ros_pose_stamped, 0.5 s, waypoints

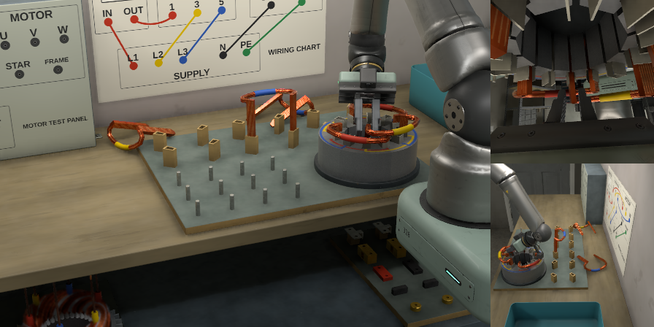R 60 -336 924, 33 75 -57, -91 41 0, 19. Base. Camera 739 982 1532, -28 -86 -42, -95 32 -2
pose: {position: {x: 0.0595, y: -0.3362, z: 0.9243}, orientation: {x: -0.484, y: 0.743, z: 0.250, w: 0.388}}
gripper: {position: 0.0188}
base: {forward: 0.0000, left: 0.0000, turn_left: 0.000}

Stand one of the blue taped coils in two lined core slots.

pose: {position: {x: 0.0411, y: -0.3803, z: 0.9711}, orientation: {x: -0.541, y: 0.721, z: 0.258, w: 0.348}}
gripper: {position: 0.0238}
base: {forward: 0.0001, left: 0.0000, turn_left: 0.000}
